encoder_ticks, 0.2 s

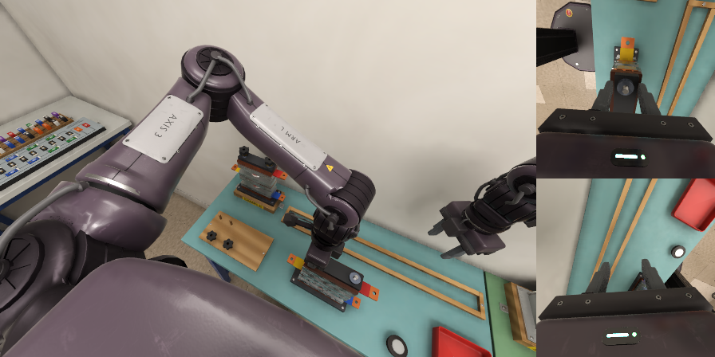R joints 112 42 -127 94 -67 15 19, 519 -261 265, 0 0 -100, -87 -50 0, 52. L joints 101 13 -114 114 -66 1 99, 349 13 221, 0 0 -100, 100 0 0, 41. Torso joints 874. Base. Camera 124 35 780, 56 31 -77, 48 -88 0
3322,2529,602,3113,1287,2215,2267,52,3198,2194,746,3349,1301,2057,3179,41,874,0,0,2048

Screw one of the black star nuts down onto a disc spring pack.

3325,2530,602,3114,1285,2215,2267,52,3232,2204,758,3370,1294,2087,3191,41,872,0,0,2048
